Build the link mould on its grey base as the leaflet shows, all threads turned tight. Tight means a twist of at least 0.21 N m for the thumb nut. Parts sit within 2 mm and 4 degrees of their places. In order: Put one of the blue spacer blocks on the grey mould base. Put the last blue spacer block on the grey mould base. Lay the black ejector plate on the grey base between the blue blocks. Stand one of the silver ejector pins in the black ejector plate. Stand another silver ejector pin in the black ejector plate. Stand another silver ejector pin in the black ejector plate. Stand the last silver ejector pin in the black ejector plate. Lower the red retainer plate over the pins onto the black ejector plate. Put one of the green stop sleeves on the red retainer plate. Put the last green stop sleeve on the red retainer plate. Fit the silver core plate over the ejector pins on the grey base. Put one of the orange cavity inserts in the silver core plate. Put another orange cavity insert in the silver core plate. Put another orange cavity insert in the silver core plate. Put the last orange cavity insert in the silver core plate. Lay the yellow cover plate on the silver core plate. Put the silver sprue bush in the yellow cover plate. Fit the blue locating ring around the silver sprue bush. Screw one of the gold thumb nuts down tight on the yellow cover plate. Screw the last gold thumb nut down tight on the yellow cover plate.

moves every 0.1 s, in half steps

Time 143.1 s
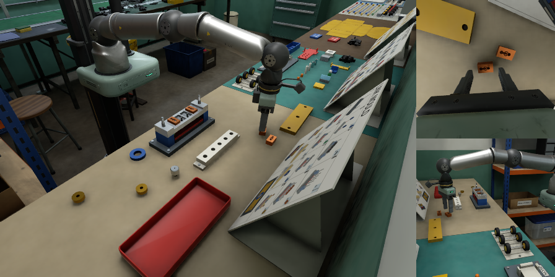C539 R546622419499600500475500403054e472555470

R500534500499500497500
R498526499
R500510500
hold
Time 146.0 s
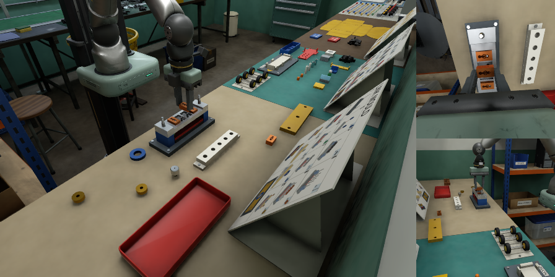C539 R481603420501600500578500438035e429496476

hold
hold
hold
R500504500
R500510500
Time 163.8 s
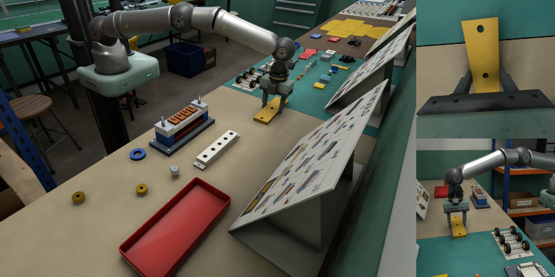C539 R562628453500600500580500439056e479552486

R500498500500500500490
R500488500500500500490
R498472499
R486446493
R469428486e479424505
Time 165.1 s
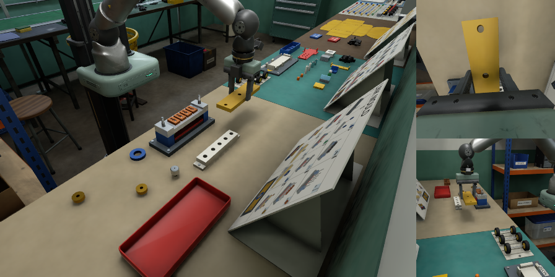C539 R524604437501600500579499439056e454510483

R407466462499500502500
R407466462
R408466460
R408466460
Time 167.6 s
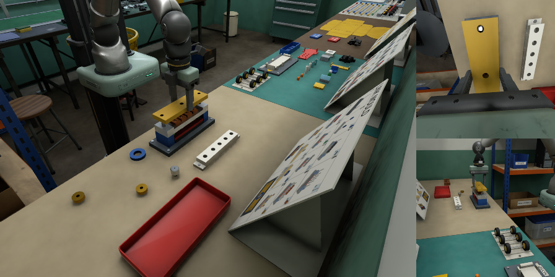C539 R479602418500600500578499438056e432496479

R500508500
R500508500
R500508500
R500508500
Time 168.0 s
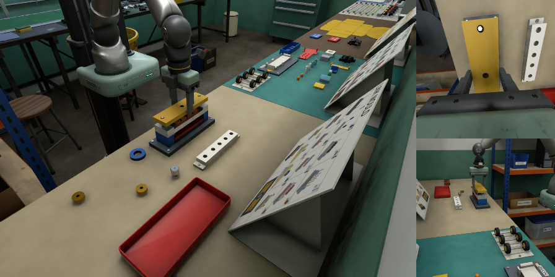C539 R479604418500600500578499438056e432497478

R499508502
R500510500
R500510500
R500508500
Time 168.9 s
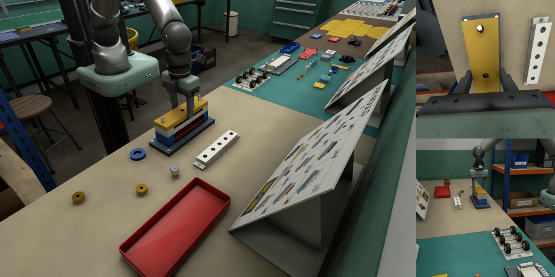C539 R479608418500600500578500438056e433498477

R500502500500500500510
hold
hold
hold
R500498500
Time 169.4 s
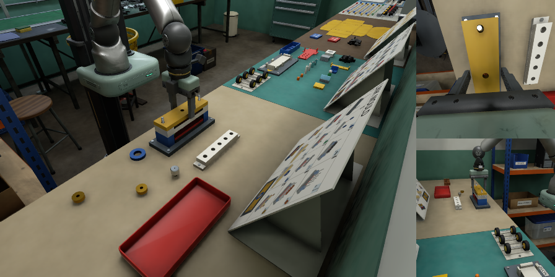C539 R479608418500600500578500438066e433498477

R500486500
R500474494
R499462474
R497458450
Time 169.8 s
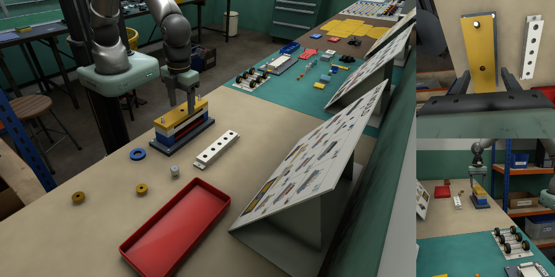C539 R479601414500600500578500438066e432497477

R494472423
R493488404
R494496395
R493496397500500500476
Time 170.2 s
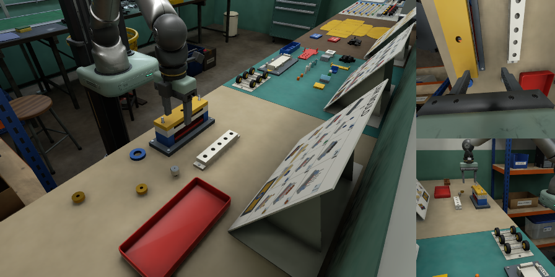C539 R478598393500600500578500438066e433505466

R495500398
R494508400
R494530413
R496556430
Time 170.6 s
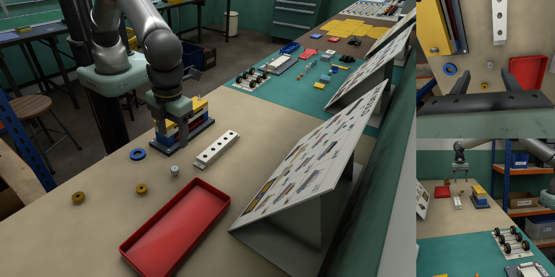C539 R477603373500600501578501438054e435521452

R500574460498498499500
R501574485
R499556497
R498534499
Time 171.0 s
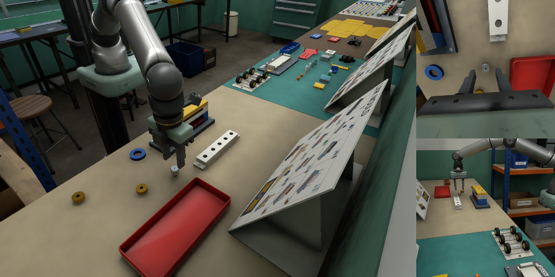C539 R477616369500600500579500438042e436531446

R500514500
hold
hold
R500502500
R500512500
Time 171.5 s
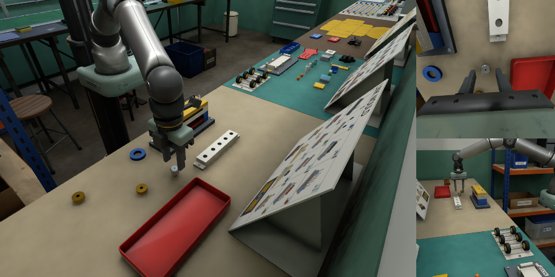C539 R477617369500600500579500438042e436532446

R500522500
R500528500e511512500
R500530500
R502522501
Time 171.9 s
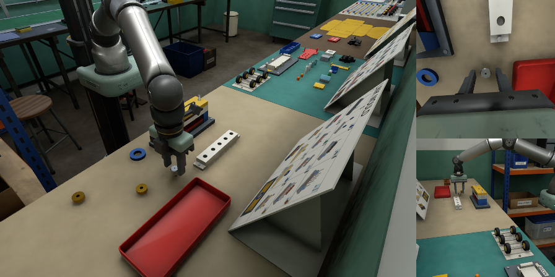C539 R477623369500600500579500438042e438534445

R500510500
hold
R500500500500500500460
R500500500500500500460
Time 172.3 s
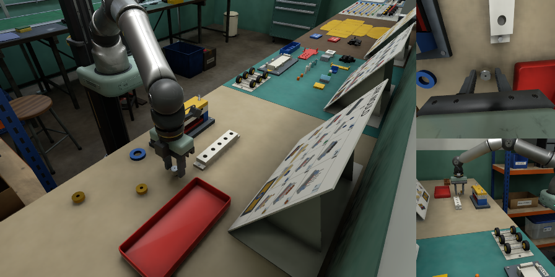C539 R477624369500600500579500438024e438535445

R500500500500500500476
hold
R500498500
R500488500
R502474501
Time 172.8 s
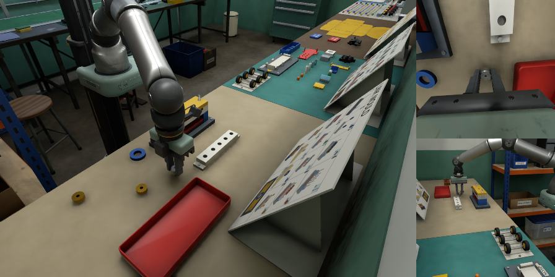C539 R477624369500600500579500438022e438535445

R502450507
R502432518
R502426541
R503432563
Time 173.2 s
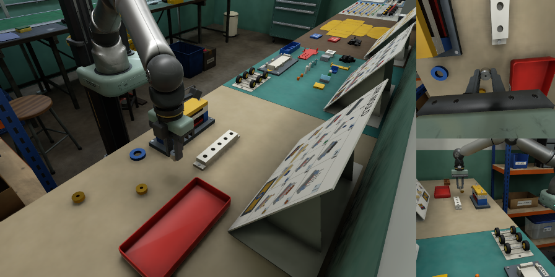C539 R477611374500600500579500438022e437525450

R505444580
R505456591
R506462594
R506462594
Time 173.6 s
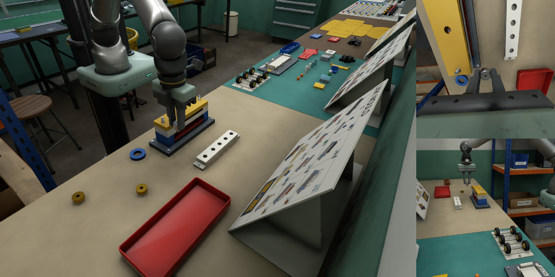C539 R478600393500600499579499438022e434507464

R506462594
R504466593
R504484582
R505506568
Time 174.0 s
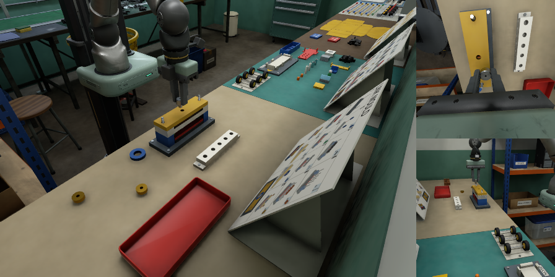C539 R479594413500600499579499438022e430495478

R503520537
R502522513
R499516502
hold
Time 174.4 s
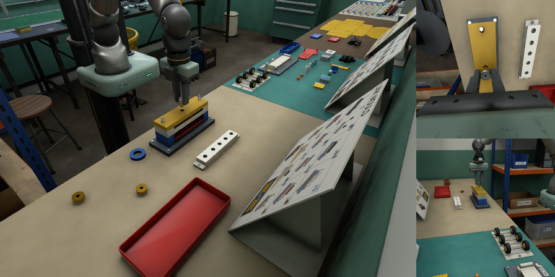C539 R479598418500600500579500438022e430495480

hold
hold
R500502500
R500506500
R500510500
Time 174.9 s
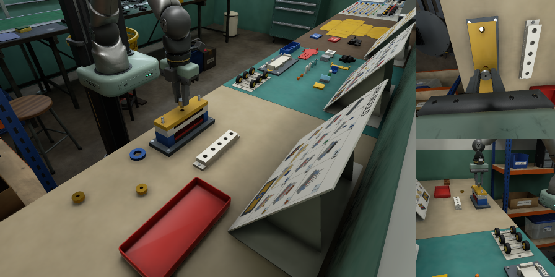C539 R479599418500600500579500438022e430495479

R500512500
R500510500
R500508500
R500508500
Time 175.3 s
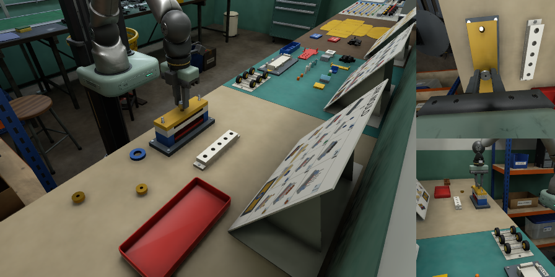C539 R479601418500600500579500438022e431496479

R500510500
R500510500
R500508500
R500508500
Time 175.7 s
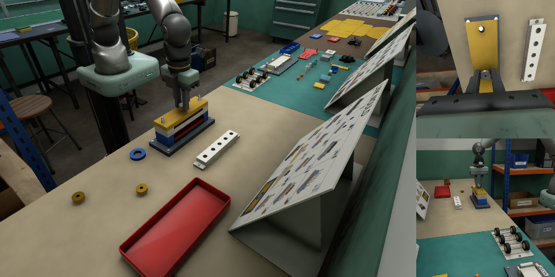C539 R479603418500600500579500438022e432496478

R500508500
R500508500
hold
R500502500
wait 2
R500504500500500500512
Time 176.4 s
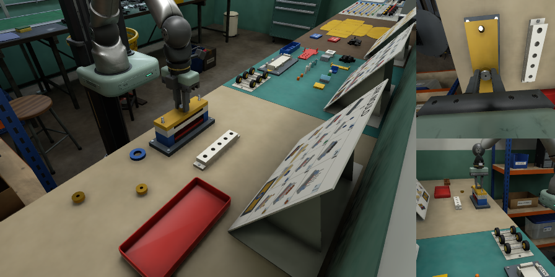C539 R479604418500600500579500438022e432497478

hold
hold
hold
R500490500
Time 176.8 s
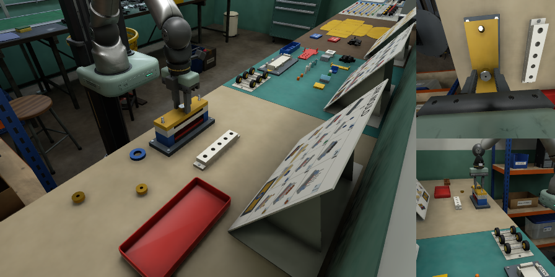C539 R479605418500600500579500438034e432497477

R500478500
R490462492
R472448477e481486510
R451458459
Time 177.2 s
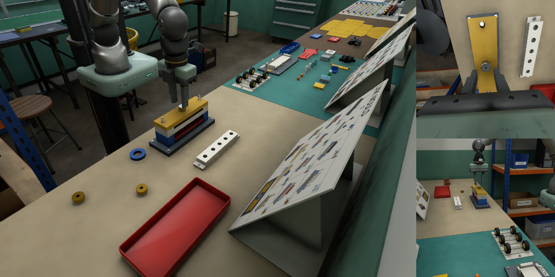C539 R477597415500600500579500438034e429494479

R433492446
R420518434
R417524431
R420530434500500500532
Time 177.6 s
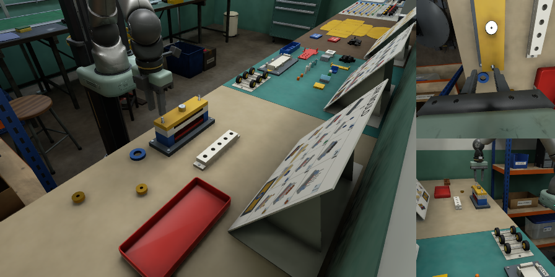C539 R460598402500600500579500438034e424496473

R423540438
R438556449
R459572466
R479570482
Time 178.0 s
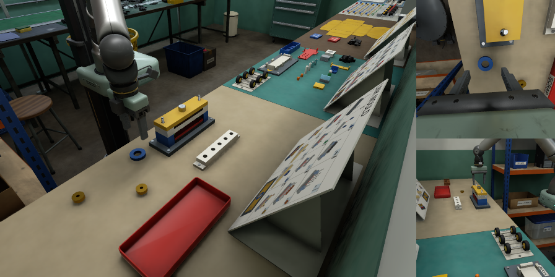C539 R447610391500600500579500438066e421502462

R492550493
R498528499
hold
hold
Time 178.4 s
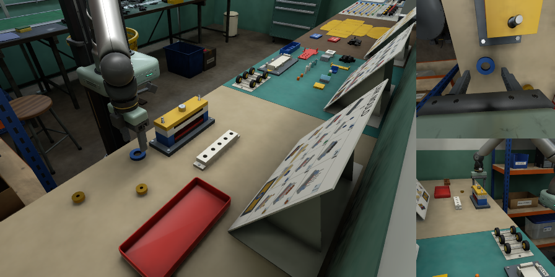C539 R446618390500600500579500438066e422505459

hold
hold
R500508500
R500518500
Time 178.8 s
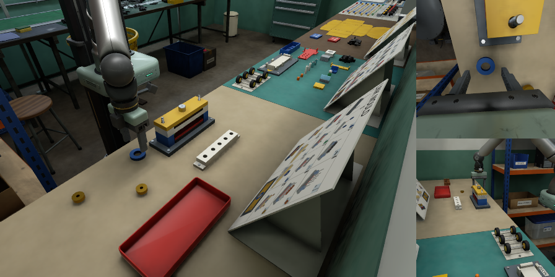C539 R446619390500600500579500438066e422506459

R500530500e512514491
R500538500
R502536501
R500528500
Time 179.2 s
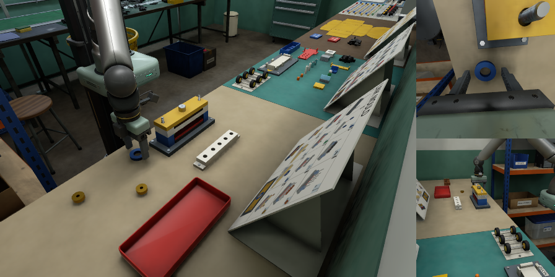C539 R446626390500600500579500438066e424509456

R499518502
R500508500
hold
R500500500498500499460
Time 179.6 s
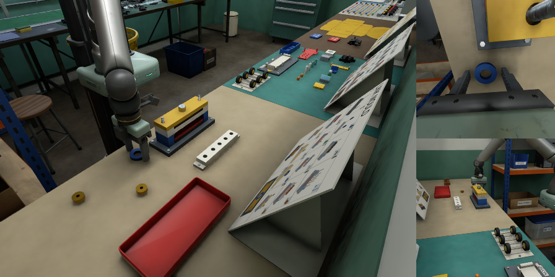C539 R446628390500600500579500438061e424510455

R500500500500500500460
R500500500500500500460
R500500500500500500490
R500498500500500500490
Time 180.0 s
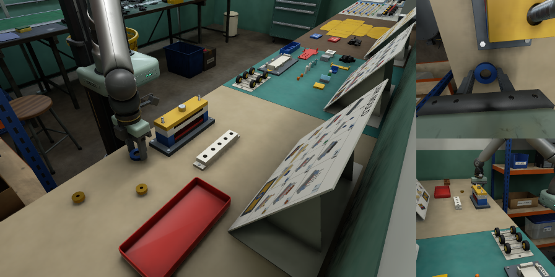C539 R446628390500600500579500438046e424510455

R500488500500500500490
R500470500
R500442500
R502420501
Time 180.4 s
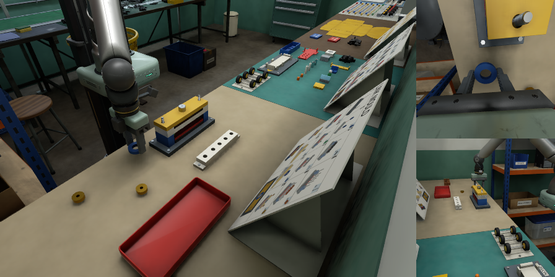C539 R446619390500600499579499438046e423507458

R505404504
R515400512
R537414528
R557434547
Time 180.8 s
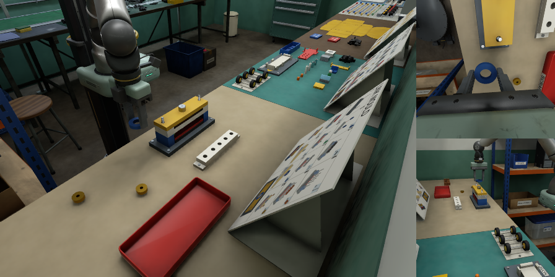C539 R452599395501600499579499438046e421498467

R574456559
R580470566
R582478566e527486542
R580482566
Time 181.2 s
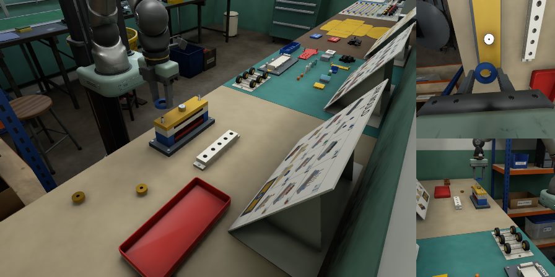C539 R469592409500600499579499438046e425494477

R572496560
R559512549
R535524528
R514526509
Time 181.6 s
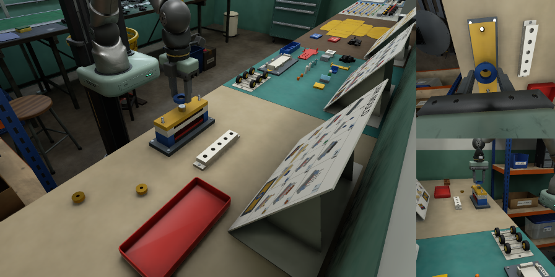C539 R479596418500600499579500438046e430494481

R502516501
hold
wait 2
R500502500
R500508500
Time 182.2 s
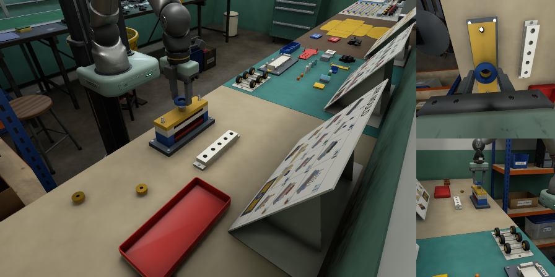C539 R479597418500600499579499438046e430494480

R500510500
R500510500
R497510501
R500512500
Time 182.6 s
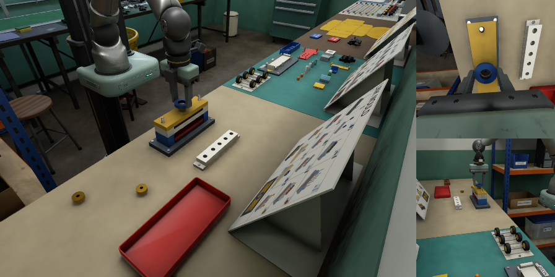C539 R479600418500600500579499438046e431495480

R500510500
R500510500
R500510500
R500510500
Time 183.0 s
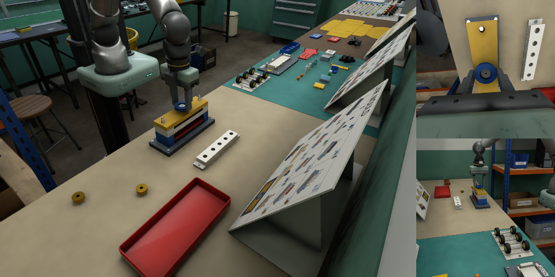C539 R479602418500600499579499438046e432496479

R500510500
R500510500
R500510500
hold
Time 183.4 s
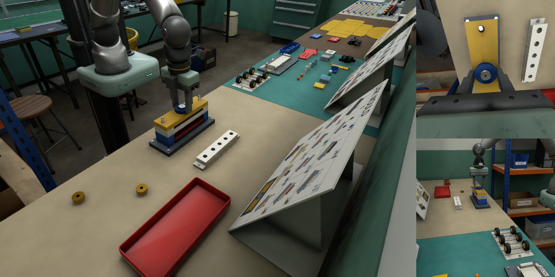C539 R479604418500600499579499438046e432497478

hold
R500504500500500500512
hold
R500502500
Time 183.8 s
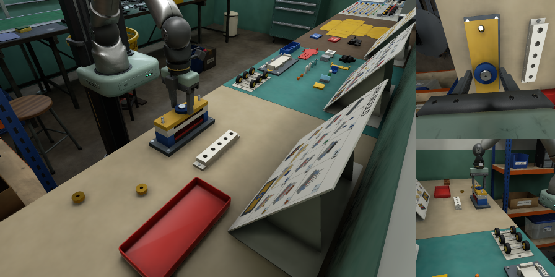C539 R479605418500600500579500438058e432497478

hold
R500492500
R500480500
R498460493500494500500
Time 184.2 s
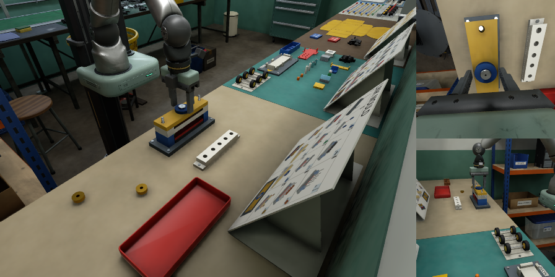C539 R479603418500600499579499438058e432496479

R494440483500488500500
R485446458500484500500
R472478430500480500500
R467514411502480501500
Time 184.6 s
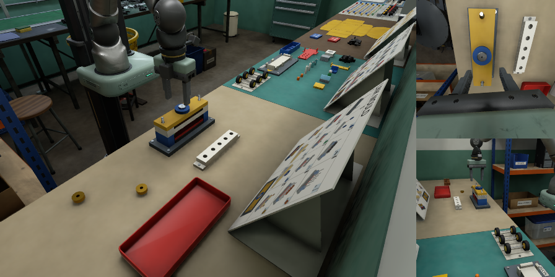C539 R476593409500600499585499448058e428496476

R464530406500484500500
R466536407500484500489
R466538407500484500500e502552437
R463538408498484499500e499556438
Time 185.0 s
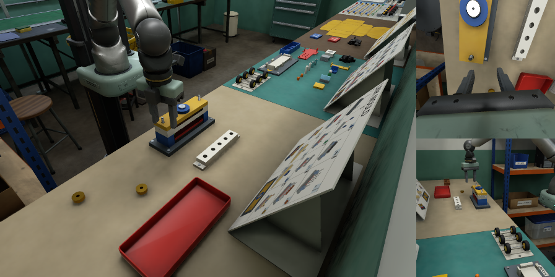C539 R468600388500600500591500459047e429507461

R465538409498484499500
R465538409500484500500
R465538409500484500500
R466538413498486499500
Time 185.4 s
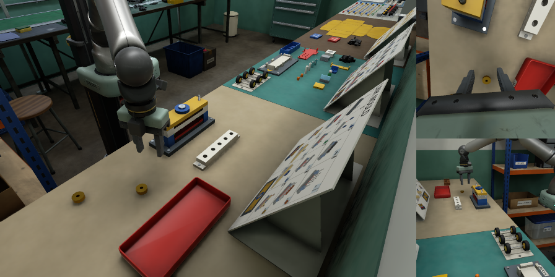C539 R461609368500600501596500471047e427522446

R469538421498488499500
R481536442500488500500
R489530471500492500500
R496520492
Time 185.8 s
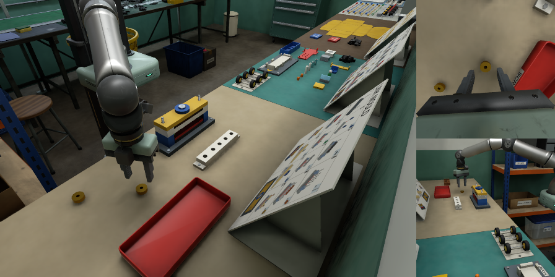C539 R456616355500600501598500479047e425538437

hold
R500502500498500499500
hold
hold
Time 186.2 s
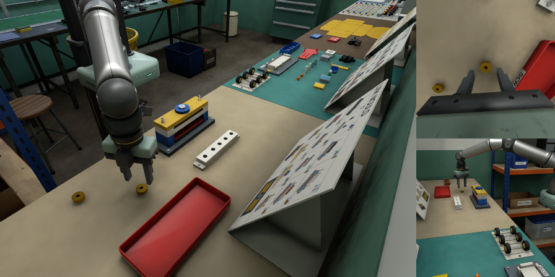C539 R456617355500600500598500479047e424537437

R500508500
R500518500
R500530500
R501536498
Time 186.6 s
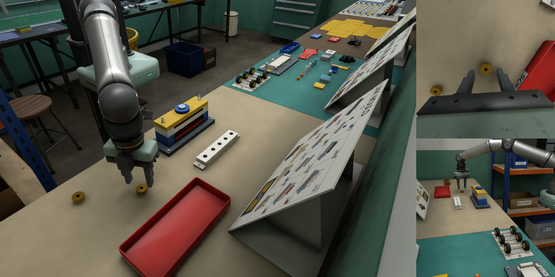C539 R456621355500600500598500479047e425539437

R501534498
R500528500
R500516500
R500508500
